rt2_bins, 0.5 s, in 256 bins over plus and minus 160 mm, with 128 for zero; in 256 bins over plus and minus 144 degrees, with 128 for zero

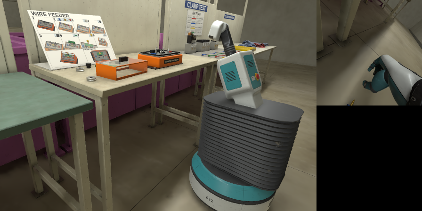R 258 -372 73, 4 -1 -100, 29 -96 2, 20, tips 15 23 125, 15 71 126, 6 43 74, -10 40 66, -21 39 60. Base. Camera -346 1188 1089, 62 -68 -38, -72 -69 6

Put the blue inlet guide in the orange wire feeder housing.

0 123 147 122 134 131 123 203 128 128 128 128 128 128 128 128 128 128 128 128 128 128 128 128 128 128
